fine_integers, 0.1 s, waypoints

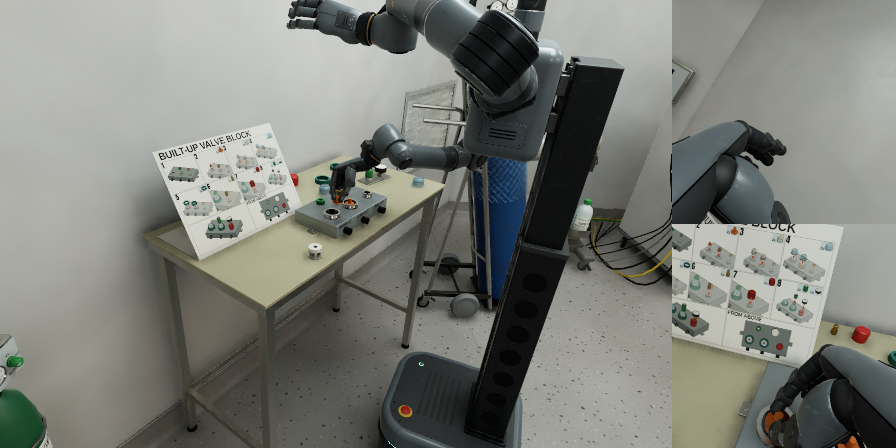R 458 65 963, 6 46 -89, 94 -33 -11, 0, tips 16 36 123, 24 57 125, 6 45 64, -14 43 56. L 495 166 1439, 74 -64 -21, -67 -67 -32, 96, tips 17 13 122, 29 -106 123, 6 -107 125, -18 -107 121. Base. Camera 31 1163 1493, 32 -82 -47, -92 -39 5
45778,6497,96332,-22692,-15578,-4492,0,1586,3598,12342,2434,5651,12468,560,4490,6361,-1357,4301,5641,49478,16564,143881,19748,-11427,18046,9600,1685,1264,12196,2906,-10596,12350,560,-10688,12460,-1799,-10703,12099,0,0,0

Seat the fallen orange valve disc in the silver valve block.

47297,6214,94255,-22709,-15593,-4569,0,1801,4449,12037,2335,4748,12135,560,4498,6363,-1349,4309,5643,49366,16547,143871,19732,-11432,18057,9600,1683,1261,12196,2905,-10594,12350,560,-10686,12460,-1800,-10704,12098,-14,0,-6
